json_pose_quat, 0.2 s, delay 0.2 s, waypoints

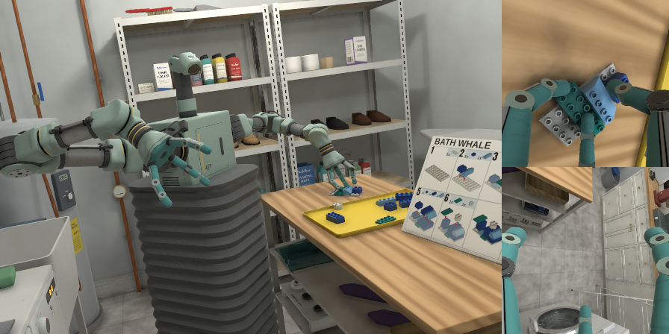R 337 -431 307, 78 1 -62, 29 -90 34, 142, tips 0 -82 147, 71 41 147, -71 41 147. L 377 505 31, 44 -7 -90, 89 -7 44, 48, tips 0 37 147, 28 -13 147, -26 -12 146. Base. Camera 943 -1198 501, -50 85 -19, 87 48 -13
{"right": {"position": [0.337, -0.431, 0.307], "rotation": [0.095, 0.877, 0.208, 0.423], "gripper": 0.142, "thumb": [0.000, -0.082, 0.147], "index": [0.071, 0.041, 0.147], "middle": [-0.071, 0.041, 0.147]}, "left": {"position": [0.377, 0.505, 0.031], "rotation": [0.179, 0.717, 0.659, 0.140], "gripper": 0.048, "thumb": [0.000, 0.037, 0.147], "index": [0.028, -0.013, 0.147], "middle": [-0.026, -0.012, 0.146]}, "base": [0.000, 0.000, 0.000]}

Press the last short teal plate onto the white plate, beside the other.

{"right": {"position": [0.338, -0.431, 0.307]}, "left": {"position": [0.379, 0.504, 0.023], "rotation": [0.152, 0.722, 0.654, 0.168], "gripper": 0.033, "index": [0.017, -0.016, 0.145], "middle": [-0.019, -0.019, 0.148]}, "base": [-0.001, 0.001, -0.001]}
